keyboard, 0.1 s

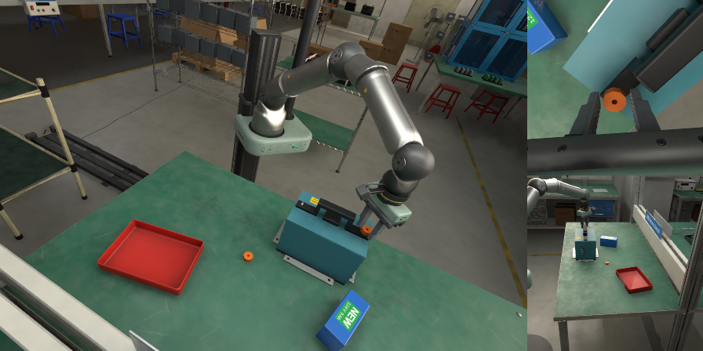R 364 486 431, 0 100 0, -36 0 93, 36. Base. Camera 662, 11 63 77, 98 -17 0

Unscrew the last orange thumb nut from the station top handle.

> e12
